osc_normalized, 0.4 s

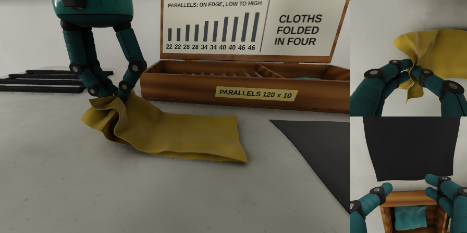R 423 -302 154, 0 3 -100, 0 100 3, 51, tips 0 -34 145, 12 34 147, -12 34 146. L 393 137 75, 1 0 -100, 0 -100 0, 0, tips 0 13 145, 12 -3 147, -12 -4 147. Base. Head 8 30. Camera 194 13 154, 86 12 -50, 14 -99 0

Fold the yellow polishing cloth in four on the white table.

[0.002, -0.054, 0.000, 0.000, 0.000, 0.000, 0.18, 0.000, 0.000, 0.000, 0.000, 0.000, 0.000, 0.000, 0.000, 0.000, 0.001, -0.143, 0.112, 0.000, 0.000, 0.000, 1.00, 0.000, 0.000, 0.000, 0.000, 0.000, 0.000, 0.000, 0.000, 0.000, 0.000, 0.000, 0.000, 0.000, 0.000]
